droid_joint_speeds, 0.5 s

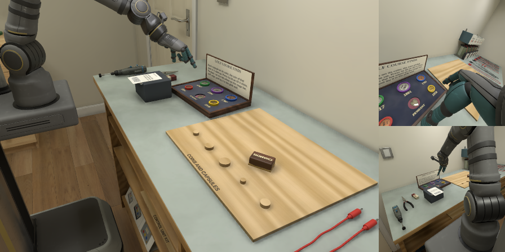R joints 33 13 15 106 138 -24 -90, 544 -188 160, 39 16 -90, 39 -92 0, 58, tips 13 -10 104, 13 86 105, 5 36 62. Torso joints 527. Base. Camera 144 -1049 456, 38 78 -50, 90 -44 0

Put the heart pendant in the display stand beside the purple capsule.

[0.02, -0.03, 0.02, 0.00, 0.04, -0.01, -0.04, 0.26, 0.000, 0.000, 0.000, 0.000, 0.000, 0.000, 0.000, 0.000, 0.000, 0.000, 0.000, 0.000, 0.000]
